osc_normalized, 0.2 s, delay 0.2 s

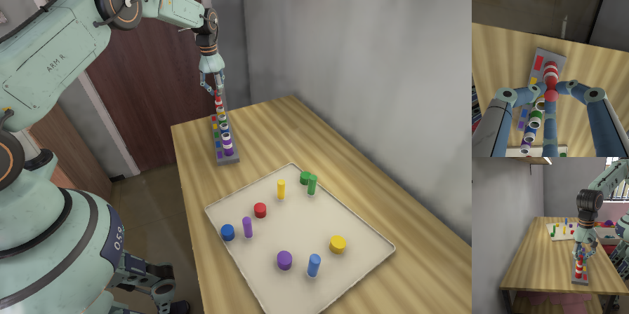R 477 478 140, 0 1 -100, 94 -35 0, 16, tips 0 -15 146, 15 9 146, -14 8 146. Base. Camera 328 -394 551, 16 74 -66, 95 -30 -11

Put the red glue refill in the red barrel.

[0.001, 0.000, -0.041, 0.000, 0.000, 0.000, 0.98, 0.000, -0.057, 0.032, 0.072, 0.043, 0.043, -0.075, 0.046, 0.045, 0.000, 0.000, 0.000]
